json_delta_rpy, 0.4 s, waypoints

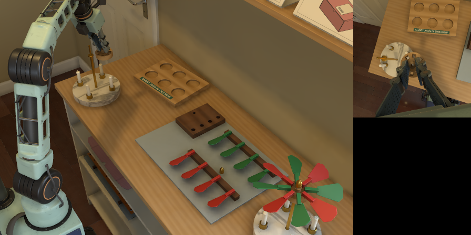R 447 362 1146, 33 18 -93, 50 -87 1, 17. Base. Camera -91 -937 2019, 41 62 -67, 83 -56 -2

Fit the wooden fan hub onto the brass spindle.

{"arm": {"position": {"x": -8.8, "y": 90.6, "z": 13.8}, "rotation": {"roll": 0.2, "pitch": -0.4, "yaw": -0.1}, "grip": 0.00}, "base": {"forward": -0.5, "left": -0.2, "turn_left": 0.0}}
